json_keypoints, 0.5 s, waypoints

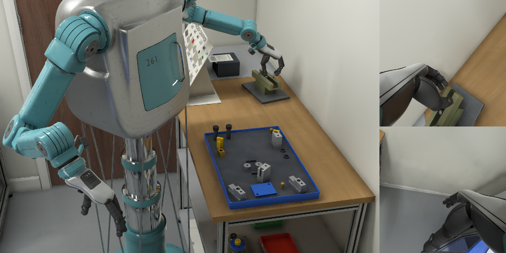R 287 -482 1093, 0 0 -100, 100 0 0, 96, tips 15 -12 123, 21 106 124, 4 106 125. L 185 686 990, -5 9 -99, -79 -61 -2, 30, tips 15 -24 124, 24 -69 125, 7 -69 126. Base. Camera 949 -1106 1888, -47 71 -52, 84 55 -1
{"right": {"points": [286.7, -482.2, 1213.3, 228.7, -482.2, 1093.3, 344.7, -482.2, 1093.3], "thumb": [15.0, -12.0, 123.1], "index": [21.2, 105.6, 124.3], "middle": [4.0, 106.3, 125.3]}, "left": {"points": [190.8, 675.6, 1108.9, 165.2, 671.4, 989.2, 204.6, 701.5, 990.0], "thumb": [15.2, -24.5, 124.4], "index": [23.8, -69.0, 125.4], "middle": [6.6, -69.0, 125.5]}, "base": [0.0, 0.0, 0.000]}

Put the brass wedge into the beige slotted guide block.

{"right": {"points": [286.8, -482.1, 1213.3, 228.7, -482.1, 1093.3, 344.7, -482.1, 1093.3]}, "left": {"points": [237.2, 551.7, 1098.6, 213.6, 563.3, 978.8, 264.2, 558.4, 979.2], "thumb": [15.3, -23.5, 124.4], "index": [23.8, -69.5, 125.4], "middle": [6.5, -69.4, 125.5]}}
